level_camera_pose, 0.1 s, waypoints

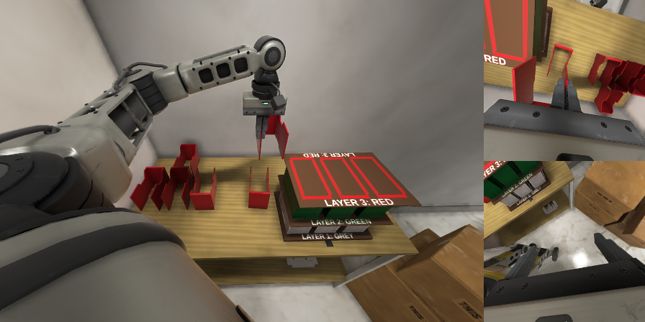R 424 231 -127, 11 92 37, 96 0 -29, 110. L 58 278 420, 0 100 -1, -100 0 -1, 3. Base. Head 38 43. Camera 636, 0 68 73, 100 0 0
R606558218511592537596500471110 L515570355500600499400500499003 B500500500 E500500

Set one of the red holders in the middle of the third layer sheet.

L532566345501600501400501500000 B500500501 E498500
